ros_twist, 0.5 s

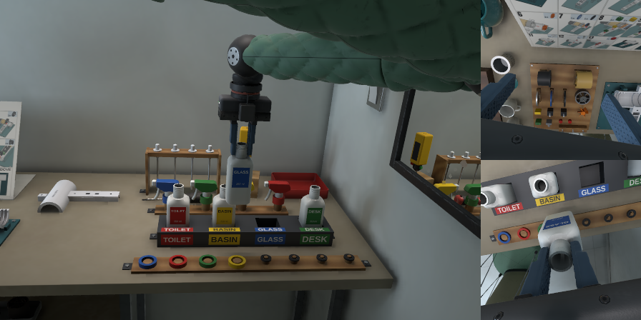R 618 -423 1080, -1 0 -100, 22 -98 0, 26. L 716 569 1108, 0 0 -100, 0 -100 0, 110. Base. Camera -258 -467 1383, 93 5 -35, 8 -99 7

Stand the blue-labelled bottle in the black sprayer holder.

right_twist: {linear: {x: 0.156, y: -0.138, z: -0.096}, angular: {x: 0.00, y: 0.00, z: -0.03}}
right_gripper: {position: 0.023}
left_twist: {linear: {x: 0.000, y: -0.001, z: 0.000}, angular: {x: 0.00, y: 0.00, z: 0.00}}
left_gripper: {position: 0.110}
cmd_vel: {linear: {x: 0.000, y: 0.000}, angular: {z: 0.000}}
